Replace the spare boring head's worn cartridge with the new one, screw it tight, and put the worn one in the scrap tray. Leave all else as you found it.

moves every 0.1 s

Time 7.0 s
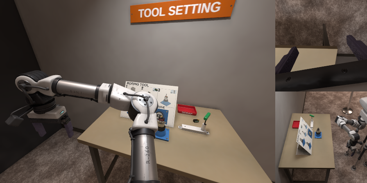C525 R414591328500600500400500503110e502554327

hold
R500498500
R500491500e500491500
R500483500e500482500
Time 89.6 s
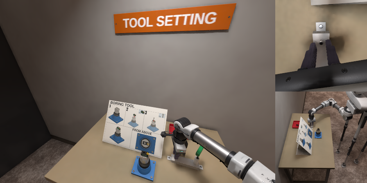C525 R552656351500600500508500600022e587589268

R500509500
R500506500
hold
hold
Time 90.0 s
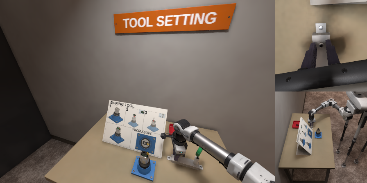C525 R552658351500600500508500600022e587590268

R500500500500500499478
hold
hold
hold
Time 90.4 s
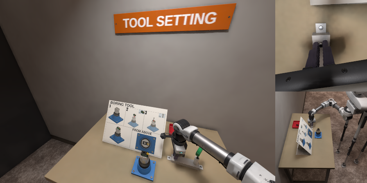C525 R552658351500600500508500600009e587590268

hold
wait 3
R500493500
R500485500e500496499
R497472500500499500500
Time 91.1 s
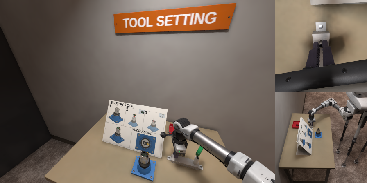C525 R552654351501600500508500600009e587588268

R492461498500497501500
R482454496500494500500
R470453493500491500500
R458452490500486500500
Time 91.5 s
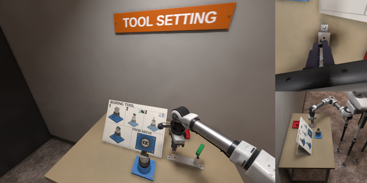C525 R545635350501600500500500600009e586578269

R449454488499483501500
R445461487499482501500
R445470487500482500500
R448483487500483500500
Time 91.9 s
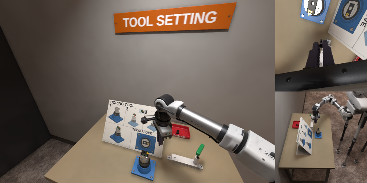C525 R522618344501600501473500596009e581569276

R453493488499484501500
R463500491499488501500
R475503494500492500500
R487506497500496500500
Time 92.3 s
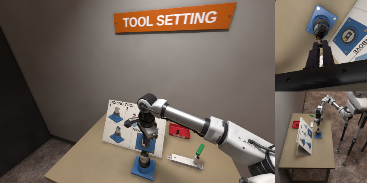C525 R506617339501600500456500590009e577567284

R495509499
R499508500500500501500
R500505501
R501503500
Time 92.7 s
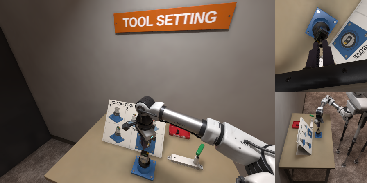C525 R505620339500600500455500589009e577569285

R500502500
R500501500
hold
hold
R501502501
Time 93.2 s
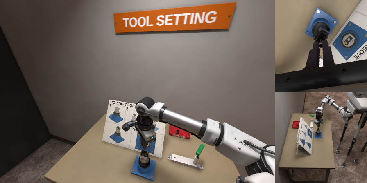C525 R505620339500600500455500589009e577569285

R501503501
R501506501
R501508501
R501511500
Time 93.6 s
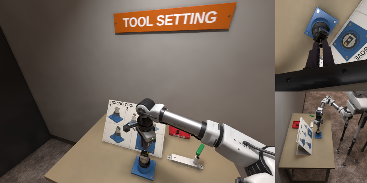C525 R505623339500600500455500589009e578571285

R500512500
R500513500
R500513500
R500511500
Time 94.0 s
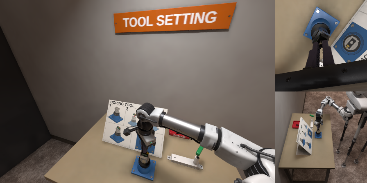C525 R505628339500600500455500589009e578573285

R500508500
R500505500
R500503500500502500500
R500503500500509500500
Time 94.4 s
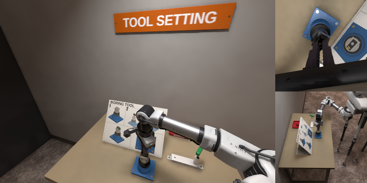C525 R505630340500600500456500590009e578574286

R500503500500518500500
R500503500500532500500
R500503500500545500500e500493499
R500503500500553500500
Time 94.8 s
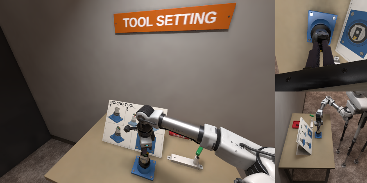C525 R505631340500600500500500600009e578572285

R500503500500556500500
R500503500500557500500
R500503501500557501500
R500503501500557501500
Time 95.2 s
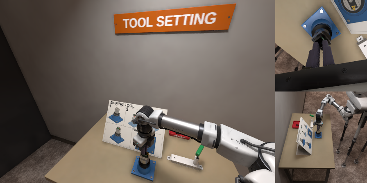C525 R505631339500600500574500567009e577566284

R500503501500557500500
R500503501500557500500e498492499
R501503501500557500500e501502500
R501503501500557500500
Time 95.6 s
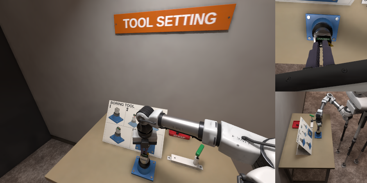C525 R505632339500600500599500489009e576563284

R501503501500557500500e501503500
R501503501500553500500e501506501
R501503501500547500500
R501503501500535500500
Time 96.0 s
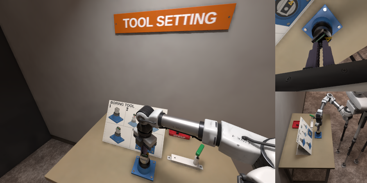C525 R505631339499600500563500422009e576561283

R501503501500522500500
R502503501500511500500
hold
R501503501500501499500
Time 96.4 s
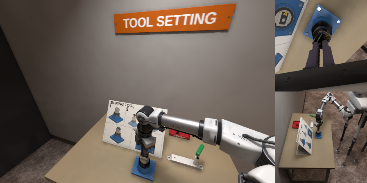C525 R505631339499600500546500411009e575560283

hold
hold
R502503501500500500513
hold
hold
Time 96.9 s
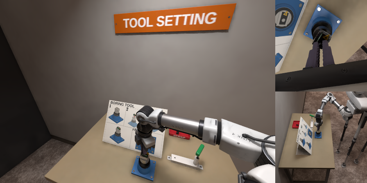C525 R505631339499600500545500411011e575559283

hold
R501502499
R501496499e502505500
R502490498500500500523e504507498
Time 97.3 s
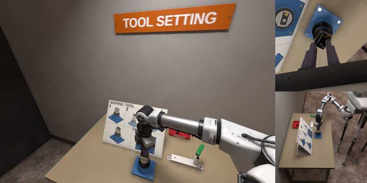C525 R505631340500600500545500411022e575560283

R507480499e504500492
R514474500500499500500e504494487
R527480501500497499500
R538490501500495500500
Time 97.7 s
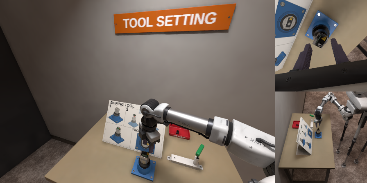C525 R512622340500600500547500412044e578560277

R547496502500495500500
R553499502499495500500
R555500502499494500500
R556500501500494499500
